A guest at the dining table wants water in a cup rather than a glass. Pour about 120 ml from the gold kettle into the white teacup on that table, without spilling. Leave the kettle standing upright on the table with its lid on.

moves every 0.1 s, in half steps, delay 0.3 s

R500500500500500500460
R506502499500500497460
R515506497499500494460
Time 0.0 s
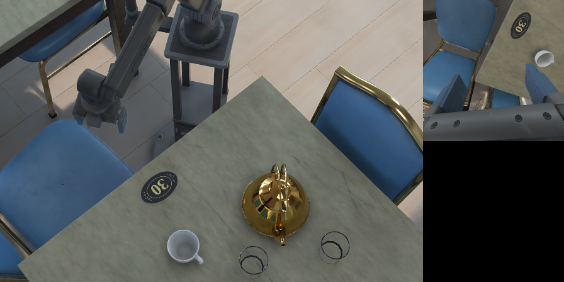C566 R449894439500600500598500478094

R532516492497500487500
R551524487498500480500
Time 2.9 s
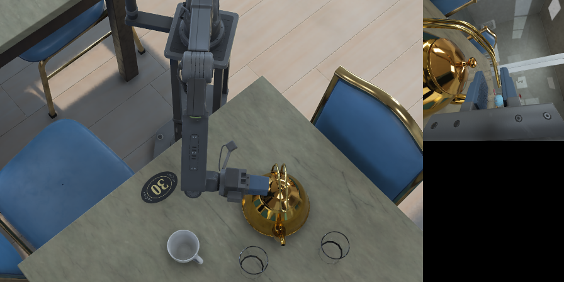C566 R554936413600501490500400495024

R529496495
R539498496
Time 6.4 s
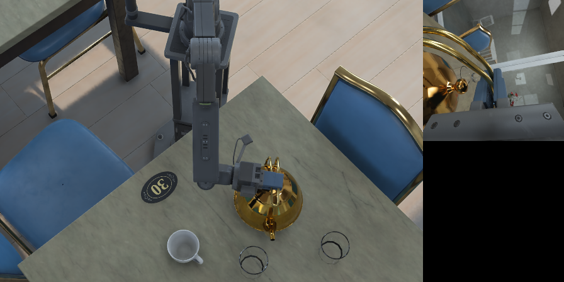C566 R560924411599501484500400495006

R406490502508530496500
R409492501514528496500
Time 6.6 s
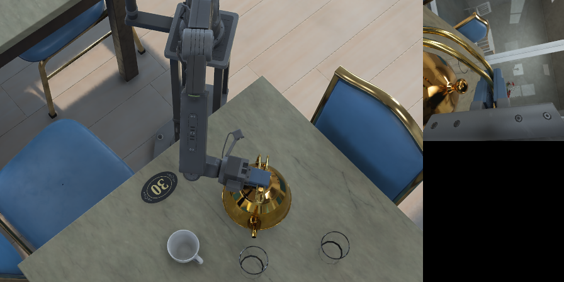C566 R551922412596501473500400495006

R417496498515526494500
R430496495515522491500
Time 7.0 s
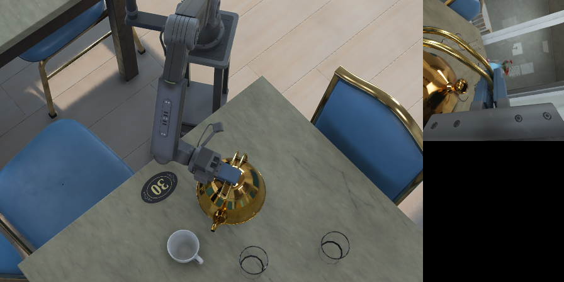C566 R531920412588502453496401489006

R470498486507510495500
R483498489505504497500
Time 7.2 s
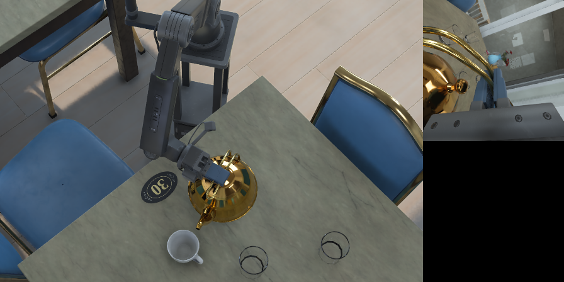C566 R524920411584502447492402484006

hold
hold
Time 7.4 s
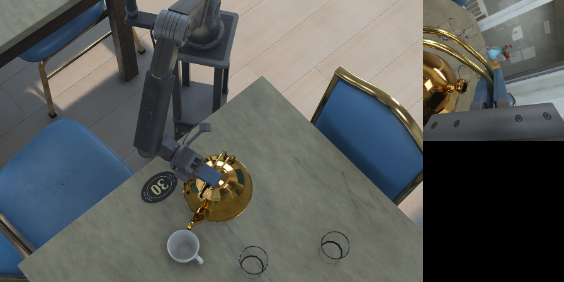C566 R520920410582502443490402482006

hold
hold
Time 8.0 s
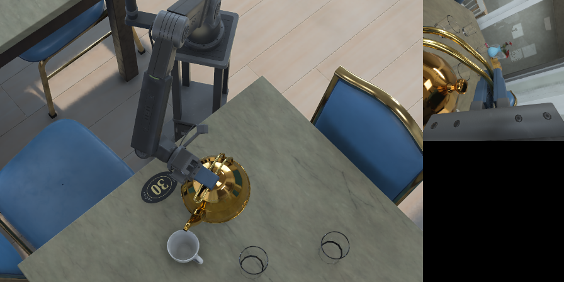C566 R518920409581502442489402481006

hold
R500502497504500498500
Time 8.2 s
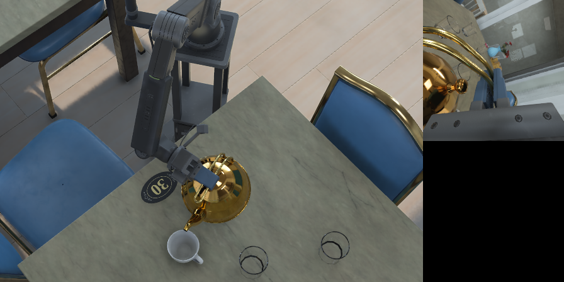C566 R519921409581502442489403481006

R498510496508500496500
R496522492513500493500
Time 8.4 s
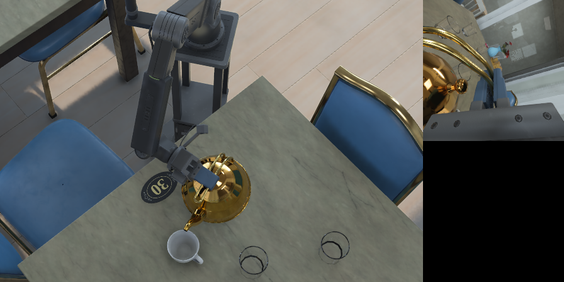C566 R518921409581502442489403481006

R492528488518500491500
R488526483520500488500
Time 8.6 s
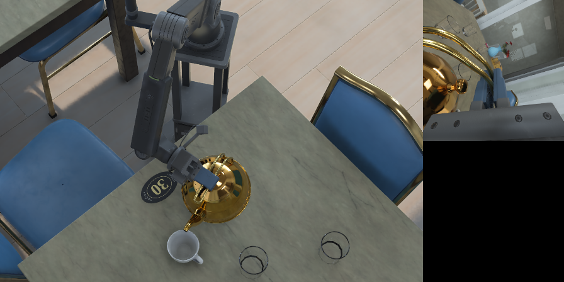C566 R518921408581502442488403479006

R486518479524500486500
R488506477524502486500
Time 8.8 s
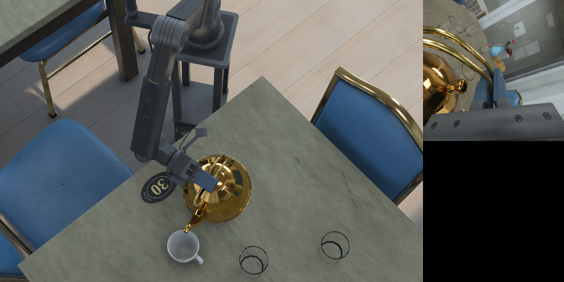C566 R518924407582503442486404475006

R488498480520502488500
R491494482516502490500
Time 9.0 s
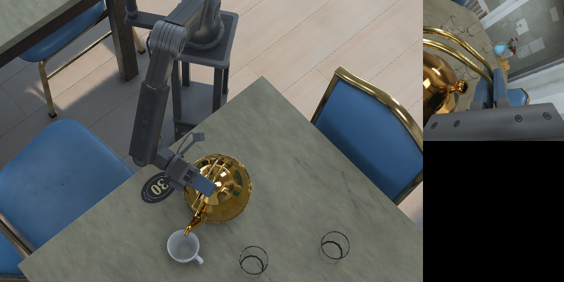C566 R517927405582504443482407468006

R493494487515500491500
R494494488515500491500
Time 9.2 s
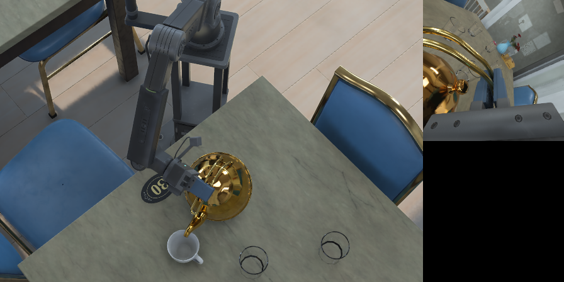C566 R515928403582505443478411461006

R495496491513500493500
R495496491512500492500
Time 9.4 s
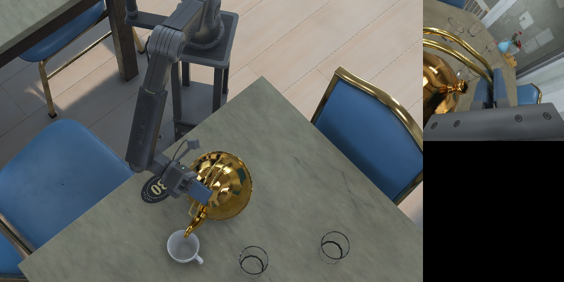C566 R514928401582505442475413457006

R495494491512500492500
R493494489512500492500
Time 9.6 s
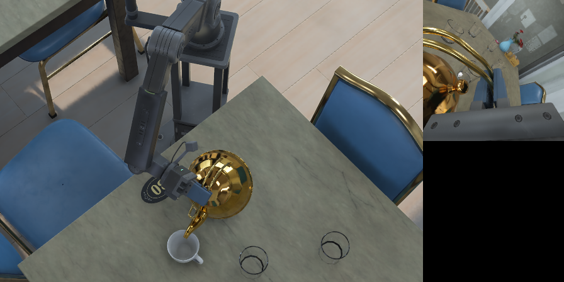C566 R514927400582506443473416453006

R493494489513500493500
R495494491511500493500
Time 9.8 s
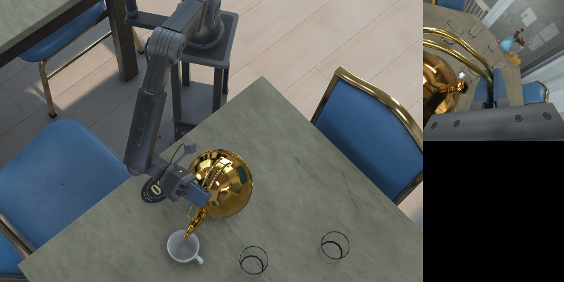C566 R513927399582506443472418451006

R497494495509502495500
R498496496507502495500
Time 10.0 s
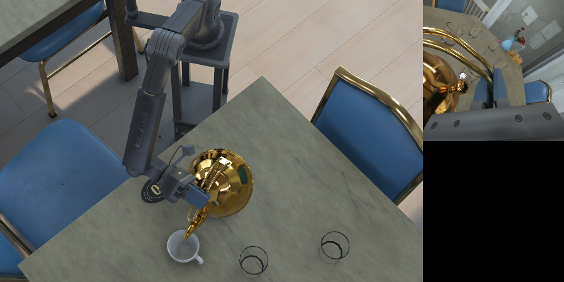C566 R512927398582506444470420448006

R500496500507500495500
hold
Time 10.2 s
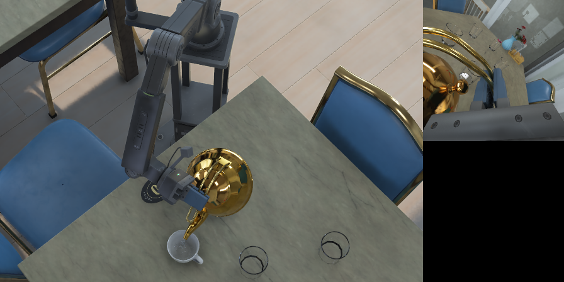C566 R512927397582506444469422446006

hold
hold
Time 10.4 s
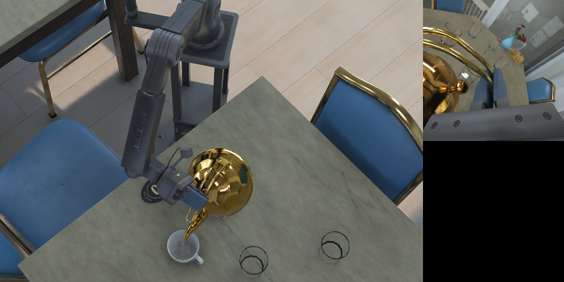C566 R512927397582507443468422446006

hold
hold
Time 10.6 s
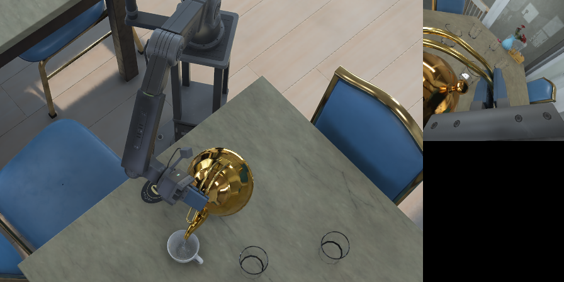C566 R512926397582506443468423445006

hold
hold
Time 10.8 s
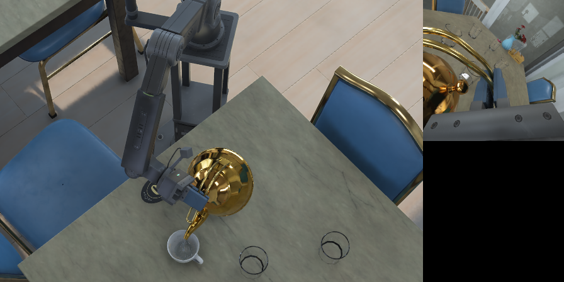C566 R512926397582506443468423445006

hold
hold
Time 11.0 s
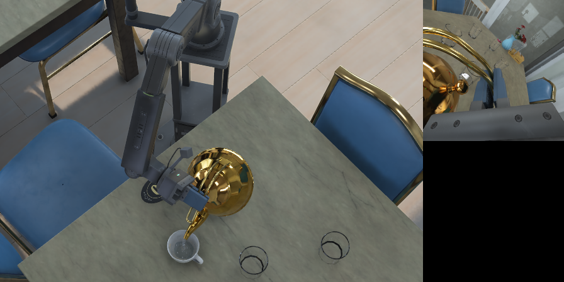C566 R512926397582506443468423445006

hold
hold
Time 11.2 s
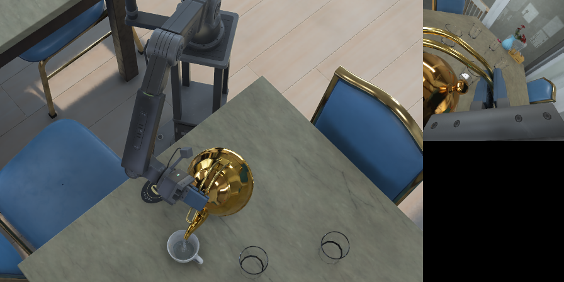C566 R512926397582506443468423445006

hold
hold
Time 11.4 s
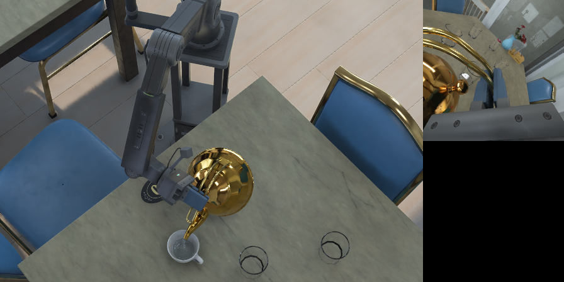C566 R512926397582506443468423445006

hold
hold
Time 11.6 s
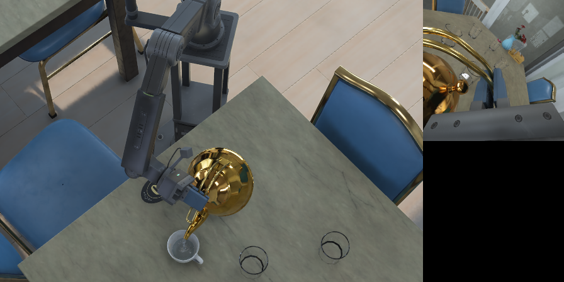C566 R512926397582506443468423445006

hold
hold
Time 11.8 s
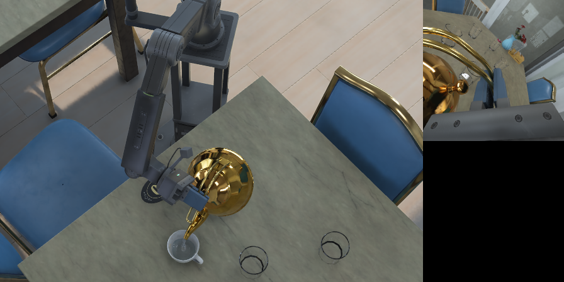C566 R512926397582506443468423445006

hold
R498496499507500498500
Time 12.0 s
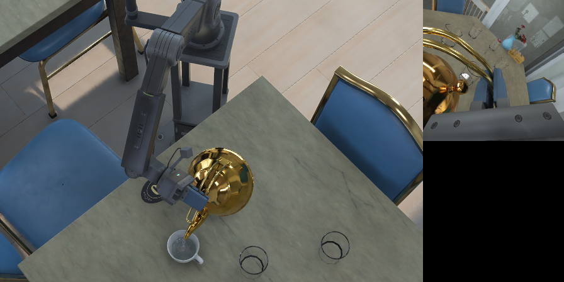C566 R512926397582506443468423445006

R497496497508500496500
R497496495508500493500
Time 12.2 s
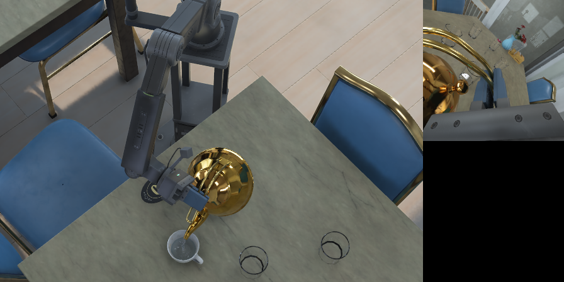C566 R512926397582506443468423445006

R497496495508500493500
R498496496
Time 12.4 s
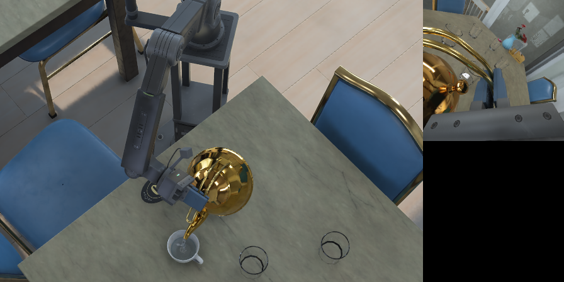C566 R512926397582507444468423444006

R498496496508500496500
hold
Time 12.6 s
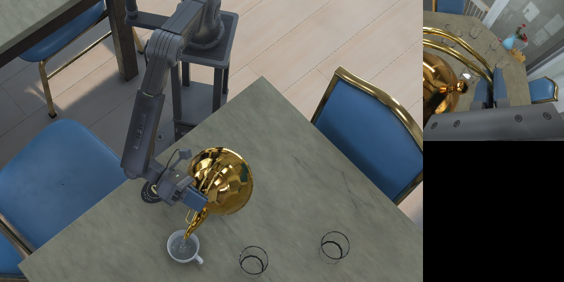C566 R511926396582506444467425443006

hold
hold
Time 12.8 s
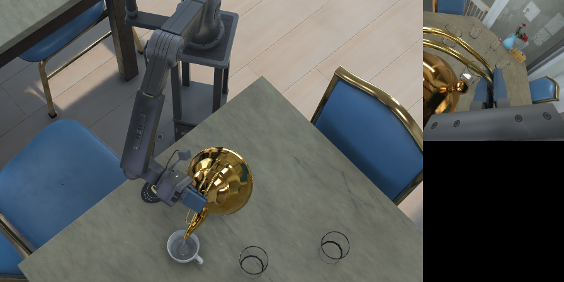C566 R511926396582507444467425443006

hold
hold
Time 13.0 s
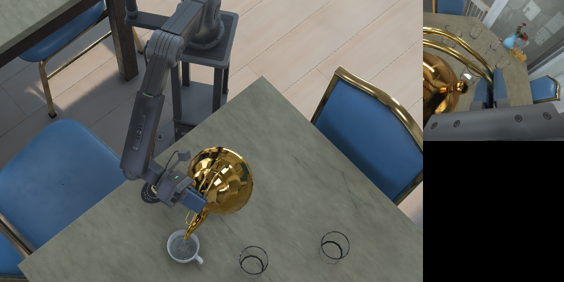C566 R511926395583507444467426442006

hold
hold
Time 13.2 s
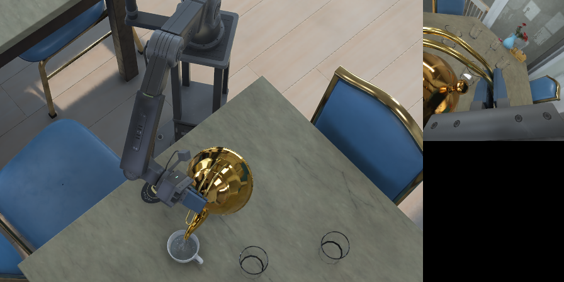C566 R511926395582507444467426442006

hold
hold
